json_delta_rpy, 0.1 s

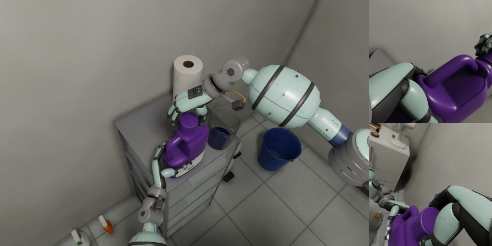R 517 271 268, 2 0 -100, -21 98 -1, 48, tips 14 11 124, 23 74 125, 5 74 125, -10 41 60. L 503 285 104, 72 -68 10, -67 -73 -14, 83, tips 16 3 125, 21 -96 125, 5 -94 126, -12 -92 122. Camera 102 260 838, 59 2 -81, 13 -99 6

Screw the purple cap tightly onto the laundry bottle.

{"right": {"position": {"x": 0.4, "y": -0.7, "z": 0.9}, "rotation": {"roll": 0.3, "pitch": 0.0, "yaw": -6.2}, "grip": 0.35, "ring": {"ring_x": 0.0, "ring_y": 1.0, "ring_z": -1.6}}, "left": {"grip": 0.71}}
